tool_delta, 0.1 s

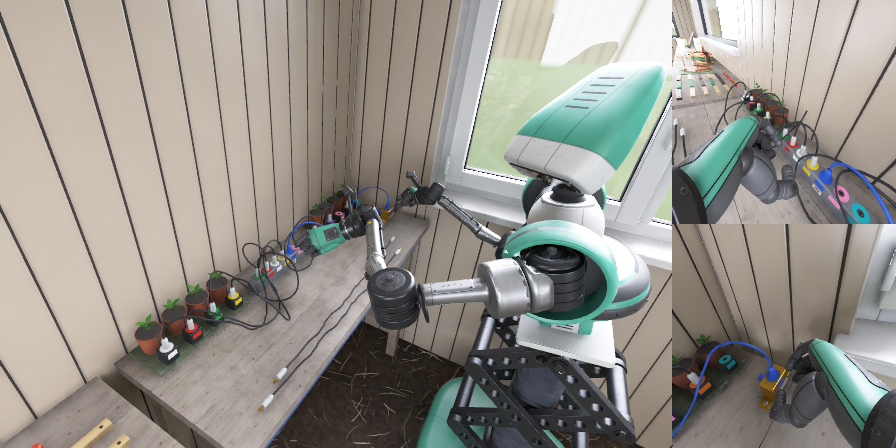R 262 645 1289, -61 73 30, 35 -9 93, 18, tips 17 24 107, 17 70 108, 6 43 74, -10 40 66, -21 40 59. L -74 598 907, -54 70 47, 75 15 64, 18, tips 17 -24 106, 17 -71 108, 6 -44 74, -10 -40 66, -21 -40 59. Base. Camera 734, 2 50 87, 100 -3 0

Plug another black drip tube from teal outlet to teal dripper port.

R500487495503488485501t500500500i501501500m500500499r500500500l500500500 L483479472495487514501t500500500i499500500m500500500r500500500l500501501 B500500500
